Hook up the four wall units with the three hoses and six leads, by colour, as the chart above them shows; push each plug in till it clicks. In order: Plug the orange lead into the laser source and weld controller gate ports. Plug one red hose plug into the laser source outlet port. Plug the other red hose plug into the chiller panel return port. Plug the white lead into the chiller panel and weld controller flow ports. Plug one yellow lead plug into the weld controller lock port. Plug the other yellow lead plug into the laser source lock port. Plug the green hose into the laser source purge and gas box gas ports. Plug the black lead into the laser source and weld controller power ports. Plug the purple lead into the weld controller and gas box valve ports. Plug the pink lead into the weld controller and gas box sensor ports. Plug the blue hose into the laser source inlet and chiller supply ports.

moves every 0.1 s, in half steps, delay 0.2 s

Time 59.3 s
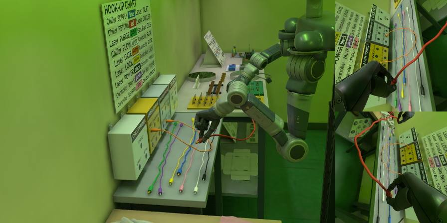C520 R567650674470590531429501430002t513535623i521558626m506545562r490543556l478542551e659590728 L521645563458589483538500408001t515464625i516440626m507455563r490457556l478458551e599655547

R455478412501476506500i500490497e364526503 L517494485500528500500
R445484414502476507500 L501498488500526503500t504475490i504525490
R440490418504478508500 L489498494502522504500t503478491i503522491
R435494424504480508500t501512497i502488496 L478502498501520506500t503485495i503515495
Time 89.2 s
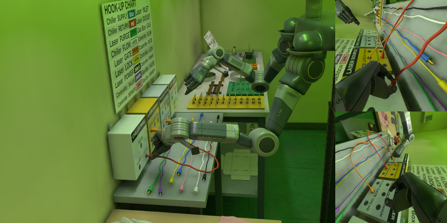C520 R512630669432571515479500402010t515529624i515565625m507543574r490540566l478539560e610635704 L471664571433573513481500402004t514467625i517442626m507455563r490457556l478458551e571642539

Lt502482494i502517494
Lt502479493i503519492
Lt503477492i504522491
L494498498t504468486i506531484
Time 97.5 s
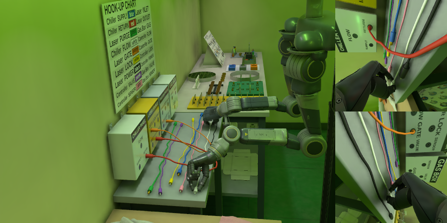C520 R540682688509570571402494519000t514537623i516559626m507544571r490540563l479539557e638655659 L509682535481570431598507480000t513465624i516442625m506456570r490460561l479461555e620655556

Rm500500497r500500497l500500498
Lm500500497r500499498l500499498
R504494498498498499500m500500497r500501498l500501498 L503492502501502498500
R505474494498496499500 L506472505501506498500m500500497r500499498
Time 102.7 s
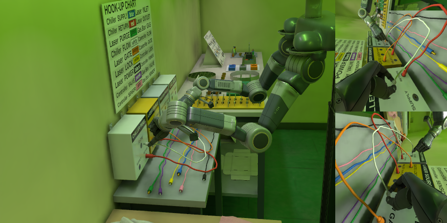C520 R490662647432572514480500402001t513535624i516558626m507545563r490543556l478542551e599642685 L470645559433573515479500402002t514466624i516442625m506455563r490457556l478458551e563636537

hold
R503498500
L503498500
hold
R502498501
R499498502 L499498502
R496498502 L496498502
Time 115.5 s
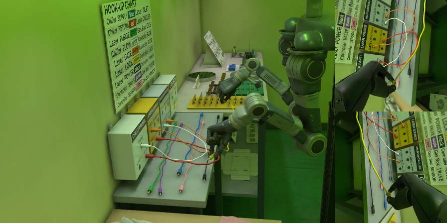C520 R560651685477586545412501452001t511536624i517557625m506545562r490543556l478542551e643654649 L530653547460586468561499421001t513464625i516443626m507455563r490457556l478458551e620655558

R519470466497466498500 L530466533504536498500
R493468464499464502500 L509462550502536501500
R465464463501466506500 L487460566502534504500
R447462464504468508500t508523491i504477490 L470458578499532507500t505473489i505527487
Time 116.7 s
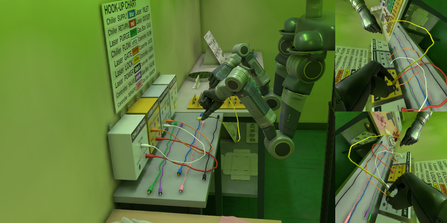C520 R540630663445580523460500408001t514536624i516558625m506545562r490543556l478542551e616651679 L522630585440580502497501400001t512465625i517443626m507455563r490457556l478458551e587652551

R422500490502488507500 L437498552502514507500
R425510495501490506500 L436508547501512506500
R427520499501492506500 L435518538501508506500
R431526505502494504500 L437526529502506504500t508472489
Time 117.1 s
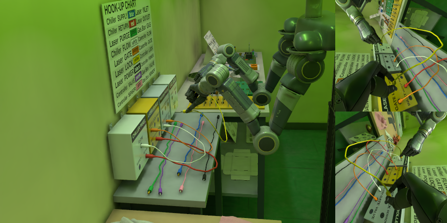C520 R521628660439577518472500404001t515536624i516558625m506545562r490543556l478542551e605645684 L507628599437577509485500401000t511464624i517443626m507455563r490457556l478458551e576647553

R434528507500496503500 L436530524502504501500
R435530508499496502500 L438530521502504501500
R443528509499496502500 L447528520
R457522507 L459522514500502503500
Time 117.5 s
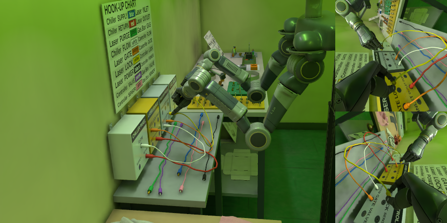C520 R505634660437576515477501403001t515536624i516558625m506545562r490543556l478542551e599641685 L493633607436576513480500402000t512464625i517443626m507455563r490457556l478458551e569643555

R479510504500500503500 L479510504
Rt503523490i504477489 Lt507476491i503523490
Rt502516495i503484494 L504498498t506484495i501516494m500500499
Rt501510497i501489496 Lt506486496i501515495
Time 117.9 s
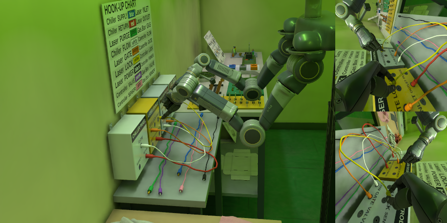C520 R495638661436575514479500402001t515536624i516558625m506545562r490543556l478542551e595639685 L483638611436575514478500402000t512464625i517443626m507455563r490457556l478458551e566641556

Rt502510497 Li502514495
Lt503485495
hold
hold
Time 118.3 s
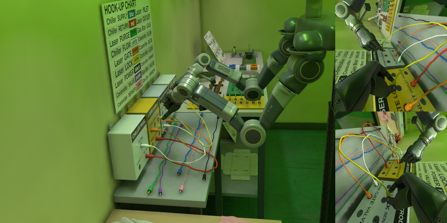C520 R495638661435575514479500402002t514535624i516558625m506545562r490543556l478542551e595639685 L484638611435575514478500402002t515466625i516443626m507455562r490457556l478458551e566641556

hold
Lt501484495
hold
hold
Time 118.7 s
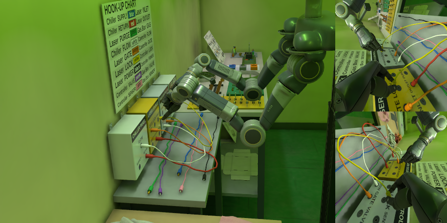C520 R495638661435575514479500402002t514534624i516558625m506545562r490543556l478542551e595639685 L484638610435575514478500402002t515466625i516443626m507455562r490457556l478458551e566641556

hold
Lt500484495
hold
hold
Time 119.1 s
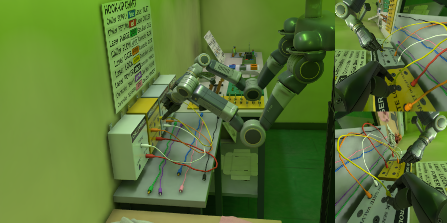C520 R495638661436575514479500402002t514534624i516558625m506545562r490543556l478542551e595639685 L484638610435575514478500402002t515466625i516443626m507455562r490457556l478458551e566641556

hold
hold
Rt501512496
hold
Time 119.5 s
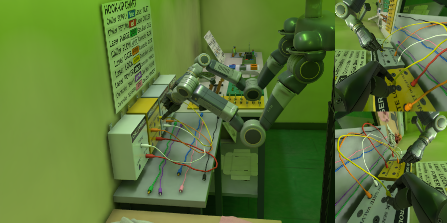C520 R495638661435575514479500402002t514534624i516558625m506545562r490543556l478542551e595639685 L484638610435575514478500402001t513465625i516443626m507455562r490457556l478458551e566641556

hold
hold
hold
hold
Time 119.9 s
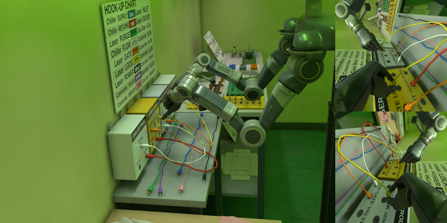C520 R495638661435575514479500402002t513535624i516558625m506545562r490543556l478542551e595639685 L484638610435575514478500402001t513465625i516443626m507455562r490457556l478458551e566641556

R500510500500500503500 L500510500
R494522501 L497522500502500501500
R492528501502502504500 L497528500500498503500
R492528501501502506500 L497528500500498503500
R493524502 L497522500
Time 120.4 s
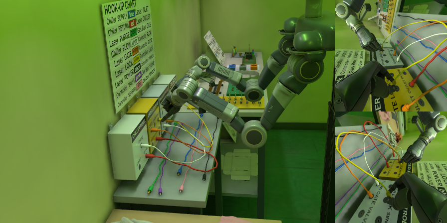C520 R494641661434574515479500402002t513535624i516558625m506545562r490543556l478542551e596640685 L483641611435574515478500402001t513465625i516443626m507455562r490457556l478458551e567642556

R493516502500500503500 L497516500
R496508499 L497508500500500503500
hold
hold
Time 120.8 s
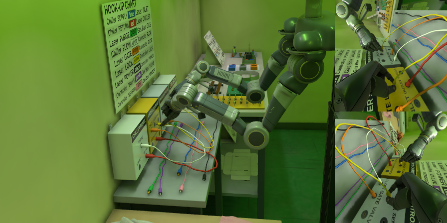C520 R492646662433572515478500402002t513535624i516558625m506545562r490543556l478542551e598641683 L482646611434574514479500402001t513465625i516443626m507455562r490457556l478458551e569643556

hold
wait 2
Lt501485495i503515494m500500501
hold
R502498501 L500498500
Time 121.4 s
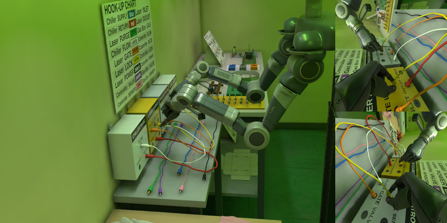C520 R492646662433572515478500402002t513535624i516558625m506545562r490543556l478542551e598641683 L481646611433573514479500402001t513465625i516443626m507455562r490457556l478458551e570643556

R500498503 L497498500
R496498505 L494496501
R493498502 L494496501
R493498499 L494498501t504484495i501514495
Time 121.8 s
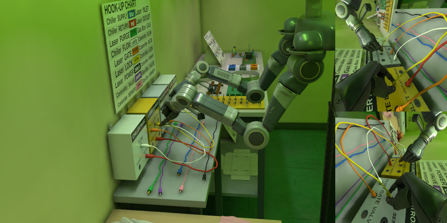C520 R492646662433572515478500402002t513535624i516558625m506545562r490543556l478542551e597641683 L481646611433573514479500402001t511466625i517443626m507455563r490457556l478458551e569643556

R493498502 L494500501t505483495i502515495
R495498504 L492500501t504480494i502517494
Rt501513496i502488496 Lt504477492i503520492
Rt501516495i503485495 Lt504475490i503522490
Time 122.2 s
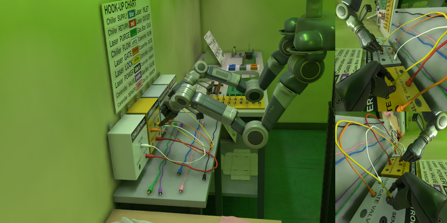C520 R490646662433572515478500402002t514535624i516558625m506545562r490543556l478542551e596640684 L480646611434573514479500402002t512466625i517444626m507455563r490457556l478458551e568642556

Rt501518493i503483493 Lt505472489i505524489
Rt502520493i503481492 Lt505470488i505526488
Rt502523491i503478490
Rt503525490i504477489
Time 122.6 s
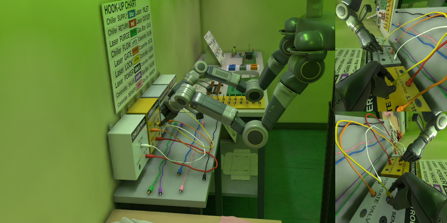C520 R490646662433572515478500402001t513535624i516557625m506545562r490543556l478542551e596640684 L480646611434574514479500402001t512466625i516444626m507455563r490457556l478458551e568642556

hold
hold
Rt504525490
hold
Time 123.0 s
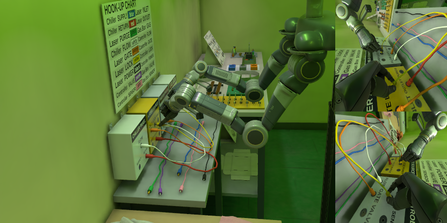C520 R490646663433572515478500402001t512535624i518557625m506545562r490543556l478542551e596640684 L480646611434574514479500402001t512466625i516444626m507455563r490457556l478458551e568642556

L496498499
L501498498
L505500496
L508500496
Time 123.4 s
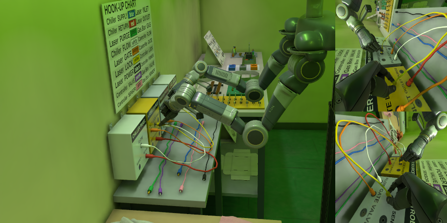C520 R490646663433572515478500402001t512535624i518557625m506545562r490543556l478542551e596640684 L480646611434573514479500402001t512466625i516444626m507455563r490457556l478458551e568642556

Rt505525490 L511500496t506474490i504523490
Lt506482494i503516494m500500499
Lt506485495i502513495
hold
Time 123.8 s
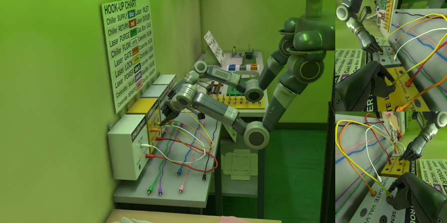C520 R490646663433572515478500402001t513535624i518557625m506545562r490543556l478542551e596640684 L481646611433573514479500402000t510465625i517444626m507455563r490457556l478458551e569643556

hold
hold
Rt506525490
hold
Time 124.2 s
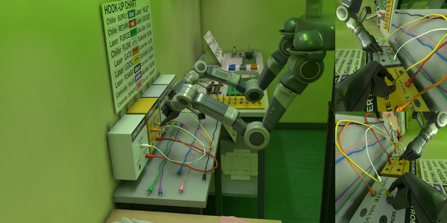C520 R490646663433572515478500402001t513535624i518557625m506545562r490543556l478542551e596640684 L481646611433573514479500402001t512465625i516443626m507455562r490457556l478458551e569643556

hold
hold
hold
hold
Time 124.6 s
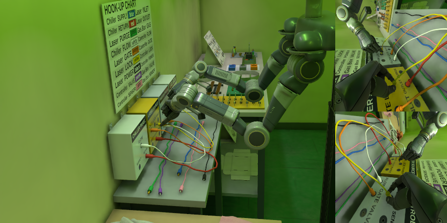C520 R490646663433572515478500402001t513535624i518557625m506545562r490543556l478542551e596640684 L481646611433573514479500402001t512465625i516442626m507455562r490457556l478458551e569643556

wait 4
Rt506525490
hold
L503498500500498500500
L502498501500494500500
L502498501500492500500
L501500498502492501500
Rt507526490 L501500498502492501500
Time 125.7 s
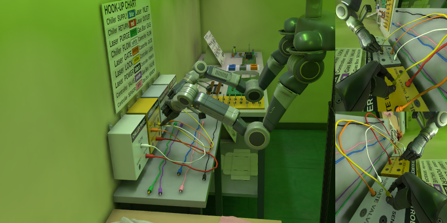C520 R490646663433572515478500402001t514535624i518557625m506545562r490543556l478542551e596640684 L481646611433573512482500402001t512465625i516442626m507455562r490457556l478458551e570644556

Lt505485496
hold
R500500500
L503498500
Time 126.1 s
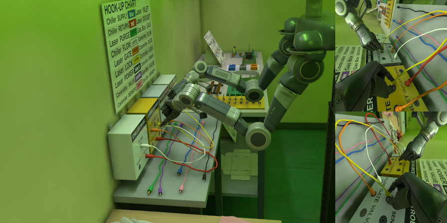C520 R490646663433572515478500402001t515535624i518557625m506545562r490543556l478542551e596640684 L481646611432573510486500401001t513465625i516443626m507455562r490457556l478458551e571644557

hold
hold
L497500500
L496500502
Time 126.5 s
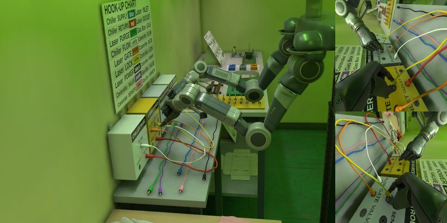C520 R490646663433572515478500402001t515535624i518557625m506545562r490543556l478542551e596640684 L481646611432573510486500401001t514465625i516443626m507455562r490457556l478458551e571644557

L499498502
hold
hold
hold
hold
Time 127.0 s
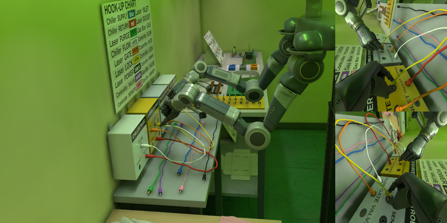C520 R490646663433572515478500402001t515535624i518557625m506545562r490543556l478542551e596640684 L481646611432573510486500401001t514465625i516443626m507455562r490457556l478458551e571644557

L497500500
L494498501
L493498502
L494498501
L496498499t501490496i501510496
Lt502488495i502512495m500500501
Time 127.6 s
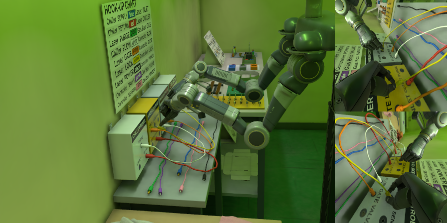C520 R490646663433572515478500402001t515535624i518557625m506545562r490543556l478542551e596640684 L479646611432573510486500401000t515459624i517449624m507455562r490457556l478458551e570643557

Lt502485493i503515493
L503500500t502482492i503517492
Lt503480491i504520490
R503498500 L501498498t500503501i499497501m500501505r500502505l501502504
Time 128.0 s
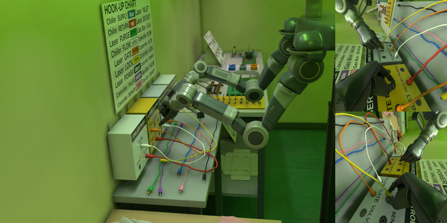C520 R490646663433572515478500402001t515535624i518557625m506545562r490543556l478542551e596640684 L479646611432573510486500401000t515458623i517449624m507455563r490457556l478458551e569643557

Lt500500501i499500501m499501511r500503511l501503509
Rt505521491i501482492 Lt501499501i500500501
Rt505514495i500489496 Lt501499500m500500506
Rt505512496i501490497 Lt502488496i502512496m501500500r500500499l500499500
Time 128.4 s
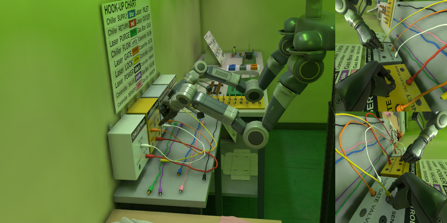C520 R490646663433572515478500402001t515535624i518557625m506545562r490543556l478542551e596640684 L479646611432573510486500401000t514460624i516447625m506456568r490459561l479460555e569643557

Rt504513496i502489496 Lt502490496i502511496m500500497r500500497l501500497
Rt503512496i501490496 Lt501496499i501504499l501500497
Ri501489496 Lt501497499i501503499m500500497r500500497l501500497
Rt503514496i502487496 Li500503499m500500497r500500497
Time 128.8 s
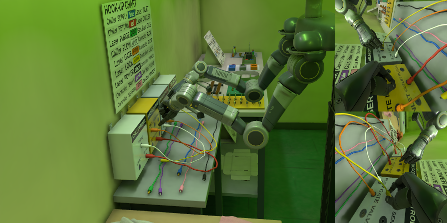C520 R490646662433572515478500402002t516535624i516558625m506545562r490543556l478542551e596640684 L479646611432573510486500401000t514459624i517449625m507456572r490460564l479461558e569643557

Rt502511497i501489497 Lm500500497r500499498l500499498
R499500502t503515495i503485495m500500501l500500501
R496498502t503523491i504477490r500500501 Li501503499r500499499
R492496504t504529487i506472486
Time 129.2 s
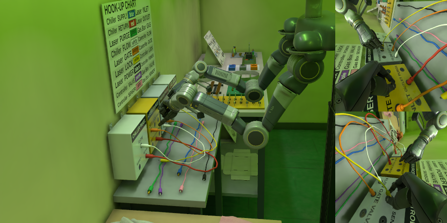C520 R490646663433572515478500402002t516535624i516558625m506545562r490543556l478542551e596640684 L479646611432573510486500401000t514460624i517448626m506456568r490459561l479460555e569643557

R491498505t504532484i505469483
R491500505t504535482i505467481r500500499
R489500507l501500499
R487498510i507466481 Li500503499
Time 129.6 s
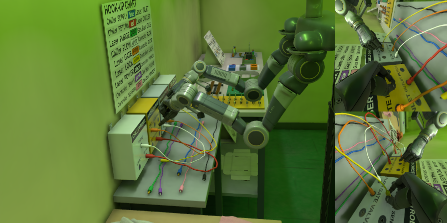C520 R489646663433573515478500402000t516536624i516558625m507545563r490543557l478542551e595639684 L479646611432573510486500401000t514460624i517448626m506456568r490459560l479460555e569643557

R486498512
R485500513 Lt501497499
R483500512
R485500513
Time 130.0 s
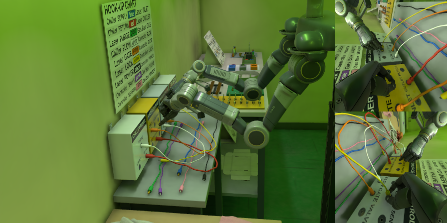C520 R488646663433573514479500402000t516537624i516558625m507545563r490543556l478542551e594638684 L479646611432573510486500401000t514460624i517448626m506456568r490459560l479460555e569643557

R486500515 L500500503
R486500515t502533483
Rt503534482
hold
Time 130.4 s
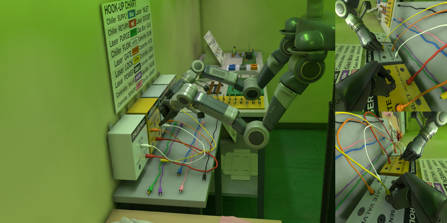C520 R487646663433573514479500402000t517537624i516558625m507545563r490543556l478542551e593638684 L479646611432573510486500401000t514460624i517448626m506456568r490459560l479460555e569643557

hold
Li501502499
L504496501
R494504508 L520480498
R499504504t500523490i504476489 L537470488t500498499m500500501
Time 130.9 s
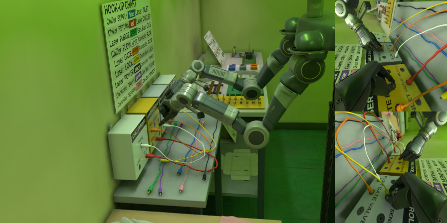C520 R487645664433573514479500402000t519538623i516558625m507545563r490543556l478542551e593637685 L479646611432573510486500401000t514460624i517448626m506456568r490459560l479460555e569643557

R504504501t500506498i501494498 L556470467500502500500t500503499i499497500m500500502r500500502l500500502
R506504499t500499500i499501500 L561472441t500510500i498490501m500500505l500500503
R507504498t501497500i499502500 L545476416500502500500t500512500i498487500m500500506l500500503
R508500496t501497500i500502500 L524482400499504502500t500510501m500500502r500500502
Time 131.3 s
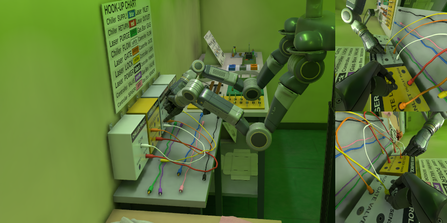C520 R487645664432572515478500402000t519538624i517559626m507545563r490543556l478542551e593638684 L486641608432573510486500401000t514460624i517447625m506456569r490459561l479460555e572645555

R521486493t500494500i500504500m500500501r500500501l500500501 L505484392m500500502l500500502
R537470488t496499500i500497499m500498511r500497510l501497509 L493484391500504500500r500500502
R554460473499500502500t497507499i501490498m500498510r500498509l501497508 L488484392t501500500i499499500r500500502l500501501
R566460455498498503500t497499501i500499500m500499508r500499508l501498507 L485484395500502500500
